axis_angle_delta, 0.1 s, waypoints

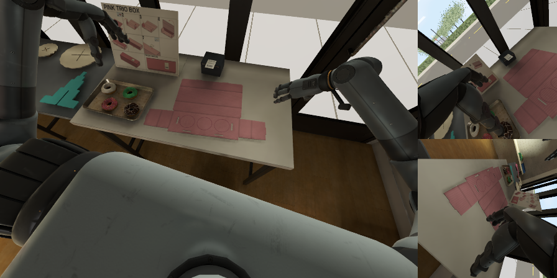R 617 -179 147, 45 -5 -89, -19 97 -15, 96, tips 17 -13 122, 29 106 123, 6 107 125, -18 107 121. L 420 437 349, 0 0 -100, -100 0 0, 96, tips 17 13 122, 29 -106 123, 6 -107 125, -18 -107 121. Base. Head 19 64. Camera 108 20 612, 41 14 -90, 32 -95 0

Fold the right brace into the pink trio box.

right position: -2.1 -0.5 -1.3; rotation: 0.35 0.93 -0.12 7.8; thumb: 0.0 0.0 0.0; index: 0.0 0.0 0.0; middle: 0.0 0.0 0.0; ring: 0.0 0.0 0.0
left position: 0.0 0.0 0.0
base: 0.0 0.0 -0.1
head: 0.2 -0.3
